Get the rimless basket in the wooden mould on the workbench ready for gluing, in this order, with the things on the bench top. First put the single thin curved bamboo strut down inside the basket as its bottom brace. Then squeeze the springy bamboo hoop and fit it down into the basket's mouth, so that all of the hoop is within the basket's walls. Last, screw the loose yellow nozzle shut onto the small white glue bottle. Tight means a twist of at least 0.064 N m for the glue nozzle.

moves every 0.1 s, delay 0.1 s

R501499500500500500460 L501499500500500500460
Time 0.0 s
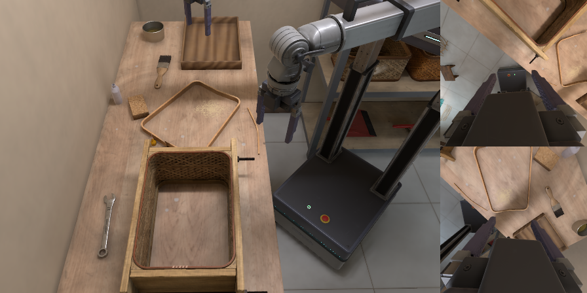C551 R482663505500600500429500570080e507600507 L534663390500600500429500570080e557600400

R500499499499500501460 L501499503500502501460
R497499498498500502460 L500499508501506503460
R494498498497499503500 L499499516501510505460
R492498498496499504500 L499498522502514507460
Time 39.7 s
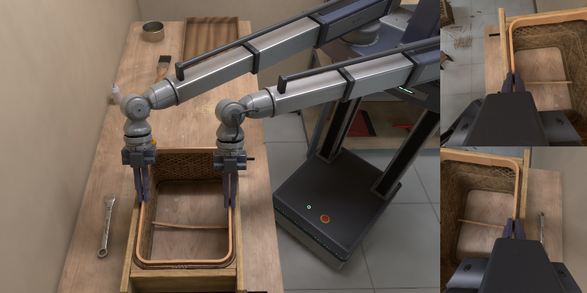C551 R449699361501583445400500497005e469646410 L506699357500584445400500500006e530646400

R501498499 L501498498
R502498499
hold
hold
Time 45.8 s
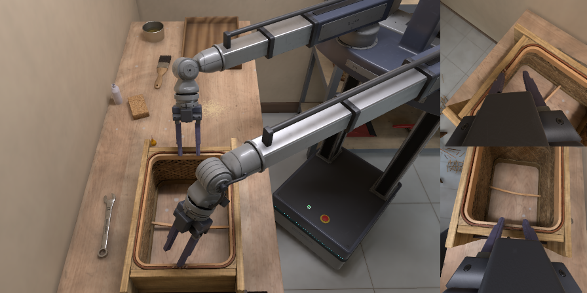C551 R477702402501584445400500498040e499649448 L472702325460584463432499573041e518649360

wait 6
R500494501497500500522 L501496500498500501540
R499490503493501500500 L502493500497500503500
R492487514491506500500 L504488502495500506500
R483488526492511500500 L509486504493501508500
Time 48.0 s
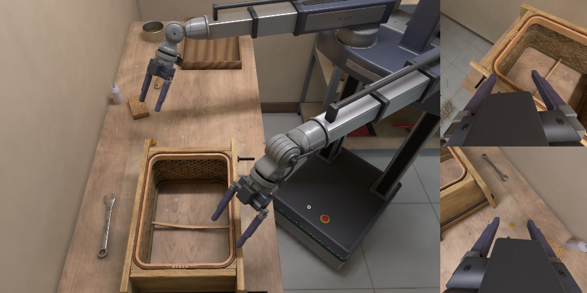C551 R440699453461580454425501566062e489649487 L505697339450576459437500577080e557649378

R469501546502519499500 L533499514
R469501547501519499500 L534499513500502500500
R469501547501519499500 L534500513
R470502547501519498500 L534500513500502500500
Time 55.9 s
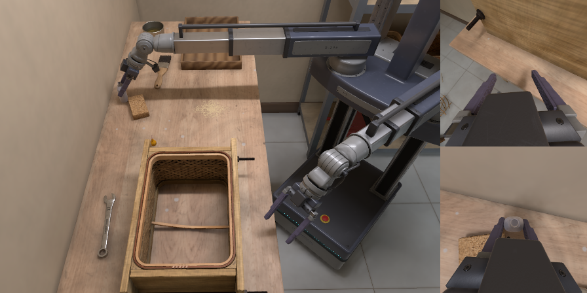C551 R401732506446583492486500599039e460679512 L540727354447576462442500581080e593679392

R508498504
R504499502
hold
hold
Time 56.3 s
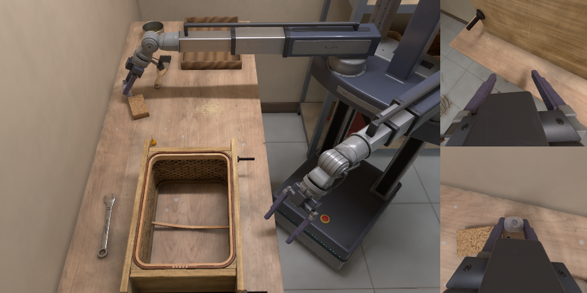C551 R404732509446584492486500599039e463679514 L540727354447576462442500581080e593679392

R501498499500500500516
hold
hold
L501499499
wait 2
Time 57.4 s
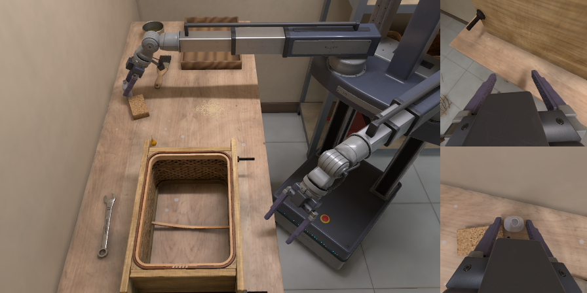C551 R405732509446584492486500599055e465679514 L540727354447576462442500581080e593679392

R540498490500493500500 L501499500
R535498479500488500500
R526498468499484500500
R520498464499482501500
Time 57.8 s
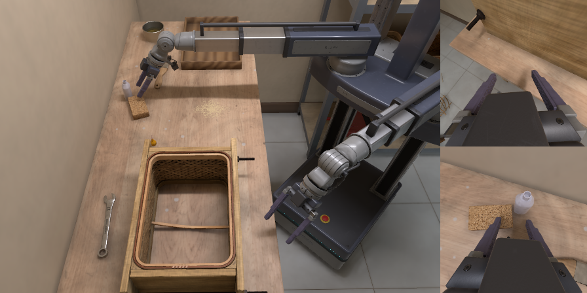C551 R420732505446583487476500597055e479679513 L540727354447576462442500581080e593679392

R519498463500481501500
R519497463500481501500
R520498462499481500500
R520498464499482500500
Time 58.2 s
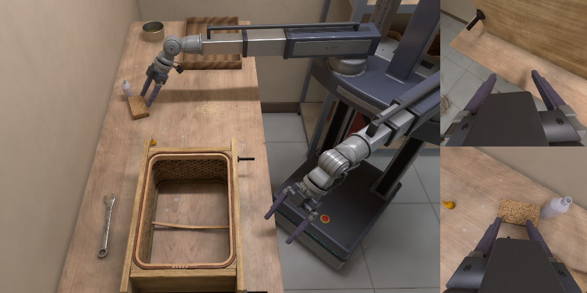C551 R428731490451583473452500588055e484679508 L540727354447576462442500581080e593679392

R521498463499481501500
R521497463499481501500
R521497464499482501500
R520498463500482500500
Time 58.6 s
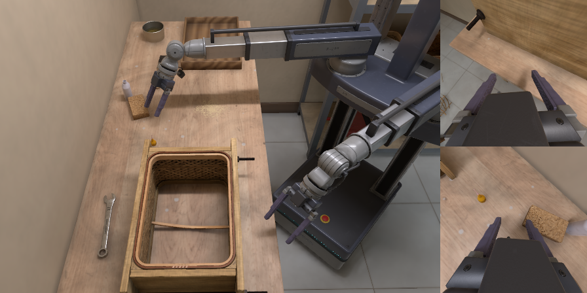C551 R435731477458582462433500574055e487679502 L540727354447576462442500581080e593679392

R518499461500482500500
R509500461501486499500
R500501463502491499500
R496501472502495499500
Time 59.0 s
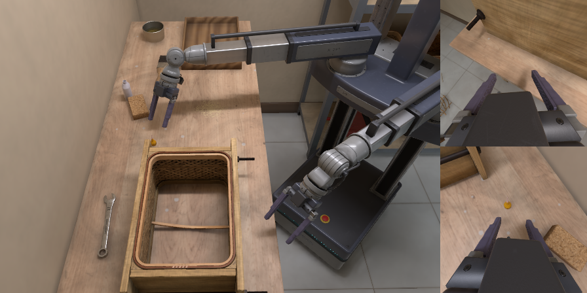C551 R442731459469582452416500554055e486679493 L540727354447576462442500581080e593679392

R497500483501497499500
R499499492
hold
hold
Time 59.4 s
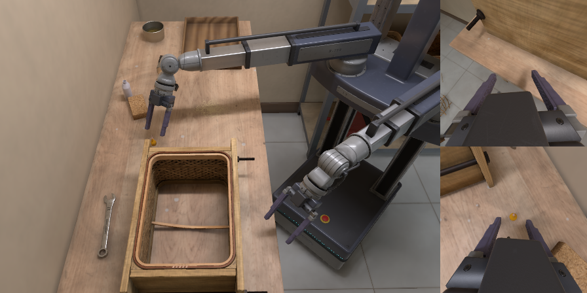C551 R441732451473584452413500549055e482679486 L540727354447576462442500581080e593679392

hold
R499505499505500497500
R499512497510500494500
R498516494515500492500
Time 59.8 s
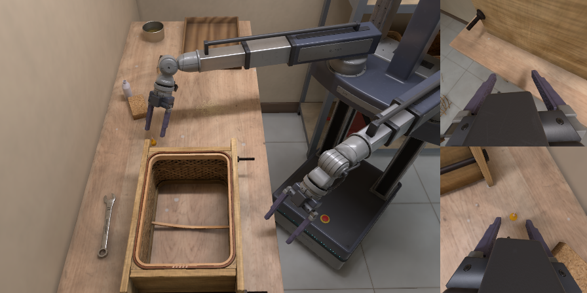C551 R441734450475586456413500549055e482679485 L540727354447576462442500581080e593679392

R498516494517500491500
R498514495518501490500
R498511495518501490500
R498508495518500490500
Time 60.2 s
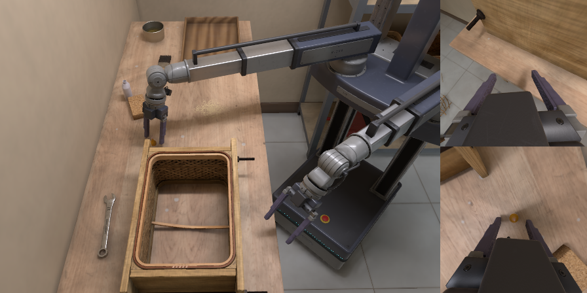C551 R440739448486596474413500549055e473679472 L540727354447576462442500581080e593679392

R499504495517500491500
R499501496513500493500
R500499498508500495500
hold
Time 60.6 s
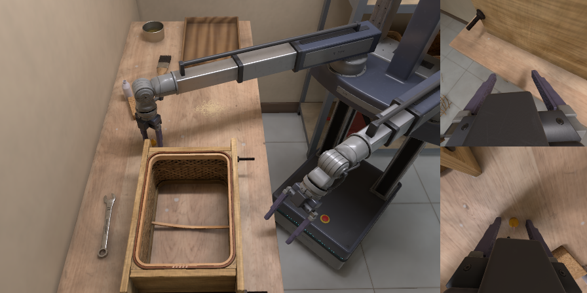C551 R439742446499600498413500550055e464679457 L540727354447576462442500581080e593679392

hold
R501498499500500500500
hold
hold
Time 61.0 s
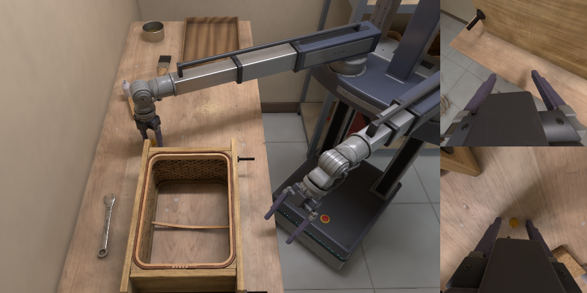C551 R439742446500600500413500550055e462679455 L540727354447576462442500581080e593679392

R501498501500500500460
R501498501500500500460
R500498500500500500460
hold
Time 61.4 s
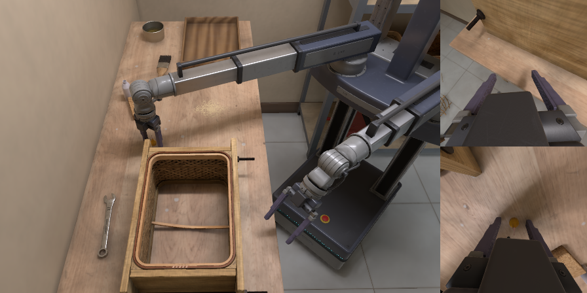C551 R439742446500600500413500550054e462679455 L540727354447576462442500581080e593679392

R501498500500500500460
R501498500500500500460
hold
hold
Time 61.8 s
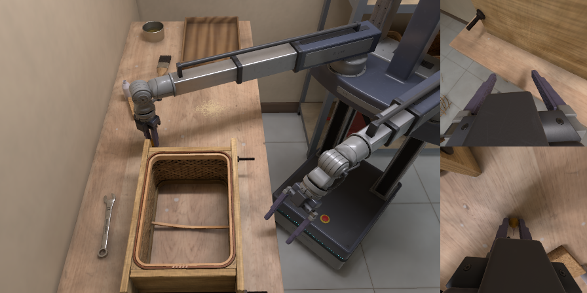C551 R439742446500600500413500550021e462679455 L540727354447576462442500581080e593679392

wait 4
R501497500 L501497500
R501491500e501493500 L501492500e500493500
R501483500e501485500 L501484500e500485500
R501475500e501479500 L501476500e501479501
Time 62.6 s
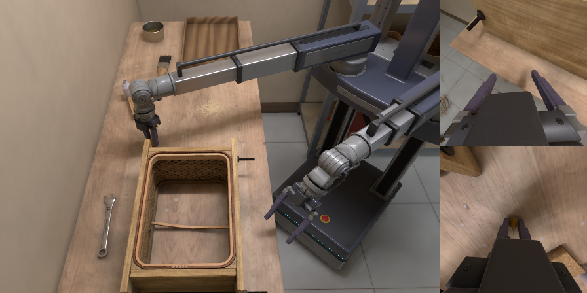C551 R439741446500600500413500550020e462678455 L540726354447576462442500581080e593678392

R501469500e501476500 L501470500e503476502
R501468500e501476500 L501469500e503476502
R501469500e501476500 L501471500e502476501
R501468500e501477500 L500471500e501477501
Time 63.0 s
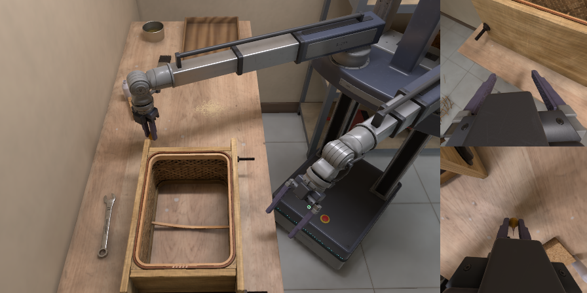C551 R439732446500600500413500550020e462669455 L540716354446575462442500581080e594669392

R501469500e501477500 L500472500e500477501
R500469500e501477500 L501472500e500477500
R500472500e501477500 L501475500e499477499
R501477500e501479500 L501481500e497479498
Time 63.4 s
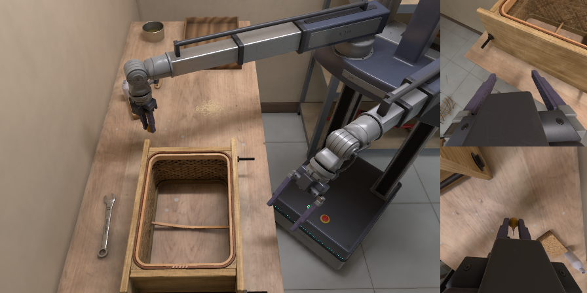C551 R439722446500600500413500550020e462659455 L540706354446575462442500581080e594659392

R501486500e501488500 L501489500e498488498
hold
hold
hold
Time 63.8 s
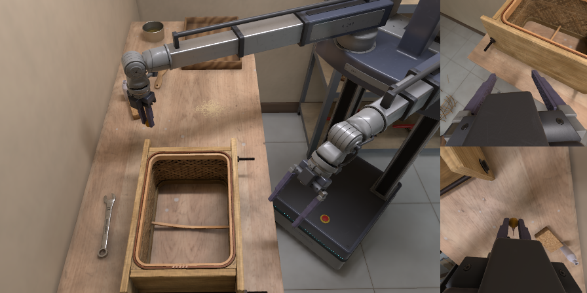C551 R439716446500600500413500550020e462653455 L540701354447576462442500581080e593653392

hold
R497498509500496501500
R492499518500492501500
R486499529500488500500
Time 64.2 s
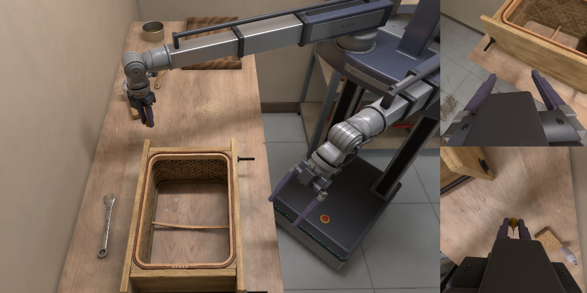C551 R438716447500600500412500548020e462653456 L540701354447576462442500581080e593653392

R482498536500485500500
R480498540500483500500
R479498541500482500500
R479498540501482500500
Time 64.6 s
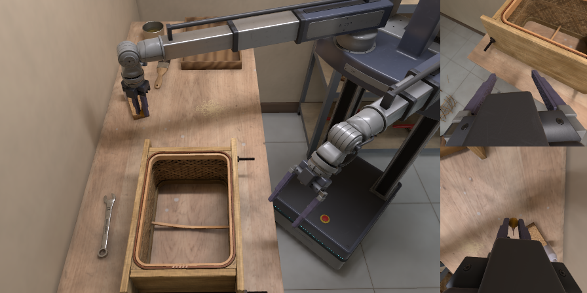C551 R431716461500600500404500529020e455653468 L540701354447576462442500581080e593653392

R480498540501483501500
R480498540500483501500
R480498540500482500500
R480498540500482500500
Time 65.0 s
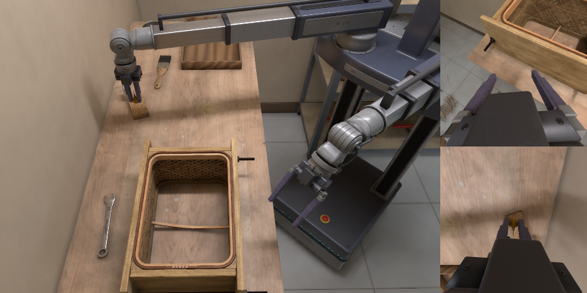C551 R422716478499600500400499505020e447653482 L540701354447576462442500581080e593653392

R479498541500482500500
R479498541500483501500
R480498540500483501500
R482498536501484501500
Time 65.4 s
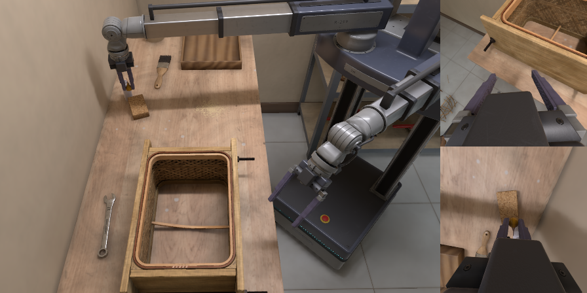C551 R413716494500600499402500480020e439653497 L540701354447576462442500581080e593653392

R485498531501486500500
R489498522500490500500
R494498514500494500500
R498498506
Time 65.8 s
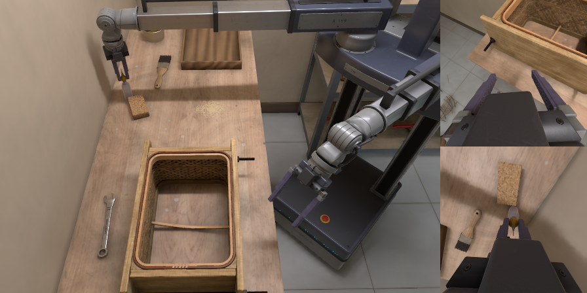C551 R406716507499600500408499461020e432653508 L540701354447576462442500581080e593653392

hold
hold
R501498499
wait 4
R501498499
hold
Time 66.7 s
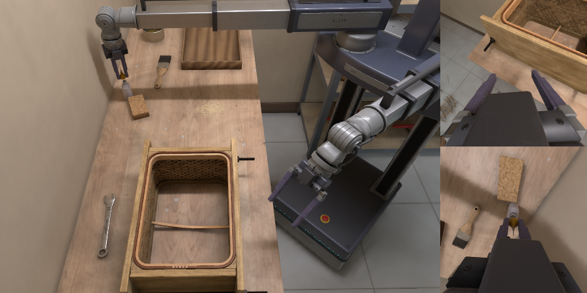C551 R406716509499600500409499459020e431653510 L540701354447576462442500581080e593653392

hold
hold
R502498499500499500500
R503498499
R503498499
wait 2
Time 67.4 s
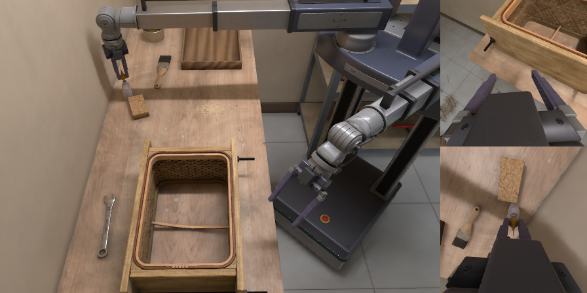C551 R406716509500600500409499458020e432653509 L540701354447576462442500581080e593653392

hold
R501503500e500504500 L501504500e499504500
R501510500e500511500 L501511500e499511500
R501515500e500516500 L501516500e499516500
R501513499e500515500 L501514499e500515500
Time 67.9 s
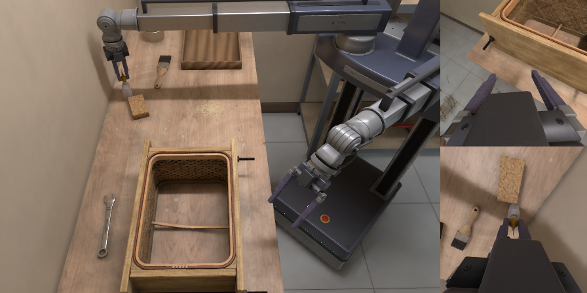C551 R406719509500600500409499458020e432655509 L540704354447576462442500581080e593655392

R501506499 L501507499
hold
hold
R500501501500523499500
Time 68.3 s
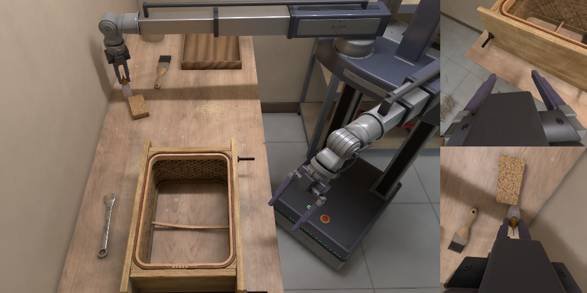C551 R406722508499600500409499458020e432659509 L540707354447576462442500581080e593659392

R500501501500545499500
R500501501500556500500
R501501501500557500500
R501500501500558499500
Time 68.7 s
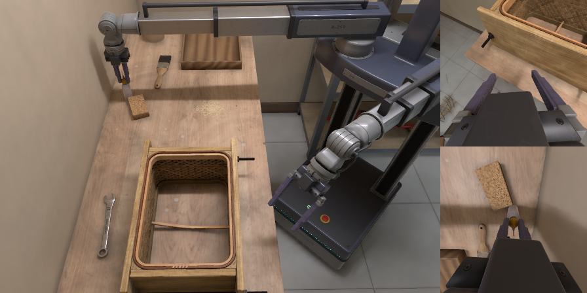C551 R406722508499600500401499515020e432659509 L540707354447576462442500581080e593659392

R501500501500558499500
R500500501500557499500
R501500501500557499500 L499500500
R501500501500557499500
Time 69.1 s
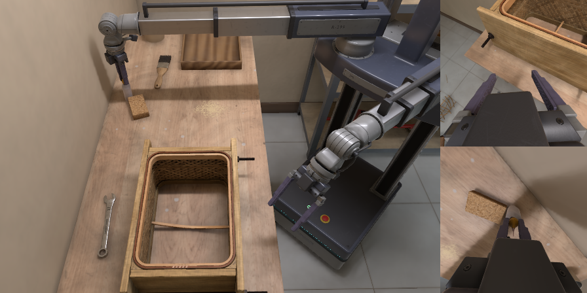C551 R406722508499600500442499582020e432659509 L540707354447576462442500581080e593659392

R501500501500558500500
R501500500500558500500
R501500500500558499500
R500500500500558499500
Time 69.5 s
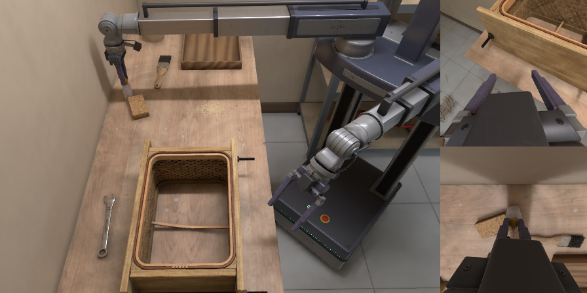C551 R406722509499600500519500598020e432659509 L540707354447576462442500581080e593659392

R501500500500557499500
R501500500500558500500
R501499500500558500500
R501499500500558499500
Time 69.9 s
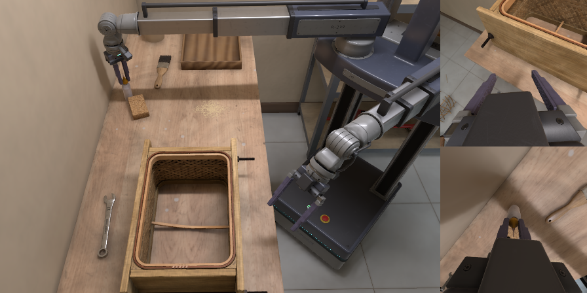C551 R406722509500600500584500554020e431659509 L540707354447576462442500581080e593659392

R501499499500557499500
R501499499501557500500
R501499499501554500500
R500499499500535500500
